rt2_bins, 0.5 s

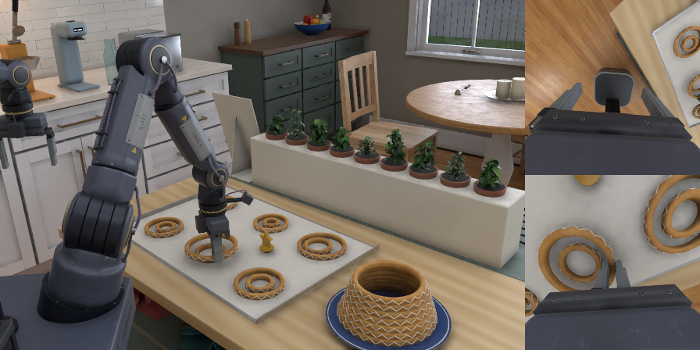R 318 -409 37, 0 0 -100, -97 -26 0, 12. L 443 49 275, 0 0 -100, 0 -100 0, 110. Base. Camera -877 -462 728, 93 -5 -37, -8 -100 -4

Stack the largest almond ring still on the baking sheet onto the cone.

0 90 88 184 128 128 115 255 128 128 128 128 128 128 0 128 128 128
